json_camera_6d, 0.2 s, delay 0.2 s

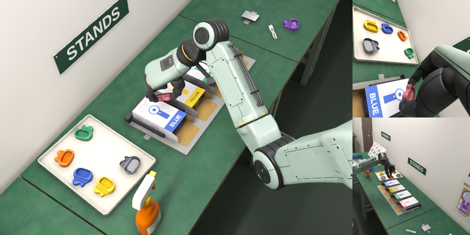R -36 -60 1130, -1 45 89, -98 15 -9, 20, tips 20 28 148, 21 80 150, 8 54 76, -13 52 67. Base. Camera 1008, -3 -60 -80
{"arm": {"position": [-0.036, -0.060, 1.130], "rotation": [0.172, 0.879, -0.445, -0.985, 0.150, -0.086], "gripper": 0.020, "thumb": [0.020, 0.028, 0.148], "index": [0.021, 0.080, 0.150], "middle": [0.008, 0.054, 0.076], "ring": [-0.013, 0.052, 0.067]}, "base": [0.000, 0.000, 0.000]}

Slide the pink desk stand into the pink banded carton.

{"arm": {"position": [-0.038, -0.063, 1.133], "rotation": [-0.028, 0.776, -0.630, -0.999, -0.008, 0.034], "gripper": 0.005, "thumb": [0.021, 0.039, 0.146], "index": [0.022, 0.068, 0.147], "middle": [0.008, 0.054, 0.076], "ring": [-0.013, 0.052, 0.067]}, "base": [0.000, 0.000, 0.000]}
